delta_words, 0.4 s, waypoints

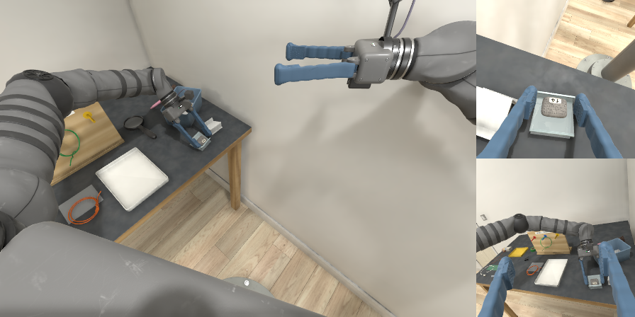R 94 203 390, -95 17 28, 31 17 94, 124. L -140 584 542, 55 77 -32, -50 0 -86, 56. Camera 619, 0 80 61, 100 0 0

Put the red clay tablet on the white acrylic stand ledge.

R right 0 L left 11 up 51 away 15 tipaway 1 ccw 2 tipleft 4
